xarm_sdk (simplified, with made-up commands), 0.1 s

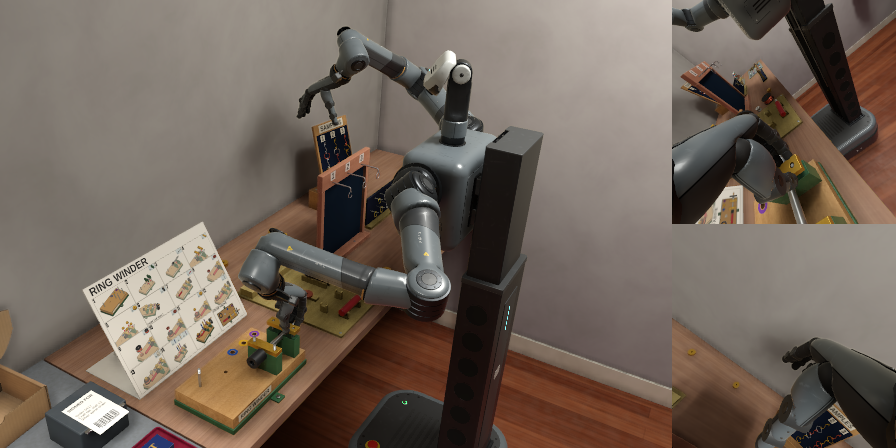R 501 -67 432, 0 0 -100, 100 0 0, 96, tips 17 -13 122, 29 106 123, 6 107 125, -18 107 121. L 217 482 127, 2 1 -100, -1 100 1, 17, tips 17 -27 123, 25 -61 125, 6 -61 124, -14 -43 56. Base. Camera -501 1527 1069, 44 -76 -47, -85 -52 4
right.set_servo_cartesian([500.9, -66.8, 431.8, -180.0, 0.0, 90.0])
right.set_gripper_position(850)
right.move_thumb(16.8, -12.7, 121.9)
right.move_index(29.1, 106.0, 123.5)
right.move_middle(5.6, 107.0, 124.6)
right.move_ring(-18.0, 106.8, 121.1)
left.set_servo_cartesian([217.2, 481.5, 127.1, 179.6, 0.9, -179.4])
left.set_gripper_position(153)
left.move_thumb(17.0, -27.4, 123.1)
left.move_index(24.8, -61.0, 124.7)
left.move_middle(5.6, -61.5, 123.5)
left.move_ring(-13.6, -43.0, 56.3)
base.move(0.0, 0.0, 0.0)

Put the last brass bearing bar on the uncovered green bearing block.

right.set_servo_cartesian([500.8, -67.1, 431.8, -180.0, 0.0, 90.0])
left.set_servo_cartesian([217.3, 481.2, 122.6, 179.5, 1.0, -179.4])
left.set_gripper_position(24)
left.move_thumb(21.7, -61.1, 109.5)
left.move_index(23.3, -42.1, 116.9)
left.move_middle(5.6, -47.6, 116.6)
left.move_ring(-13.5, -43.1, 56.2)
base.move(-0.1, 0.0, 0.0)
